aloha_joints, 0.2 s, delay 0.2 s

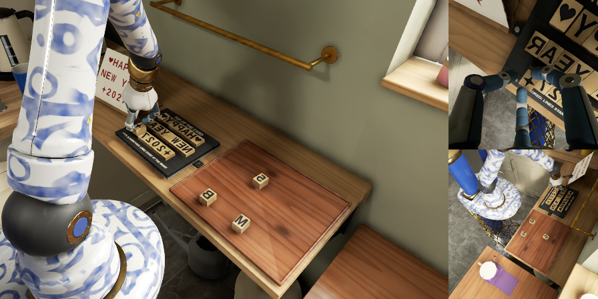R joints -23 26 14 114 21 31 108, 397 325 63, -1 35 -94, 0 -94 -35, 26, tips 0 -19 145, 21 9 146, -21 9 146. Torso joints 584. Base. Camera 20 -359 605, 57 51 -65, 69 -72 4
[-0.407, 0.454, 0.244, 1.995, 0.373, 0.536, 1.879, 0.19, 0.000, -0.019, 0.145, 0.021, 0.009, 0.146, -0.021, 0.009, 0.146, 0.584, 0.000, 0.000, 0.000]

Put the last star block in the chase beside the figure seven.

[-0.405, 0.477, 0.247, 1.999, 0.378, 0.510, 1.866, 0.08, 0.000, -0.019, 0.144, 0.014, 0.008, 0.143, -0.014, 0.008, 0.144, 0.584, 0.000, 0.000, 0.000]
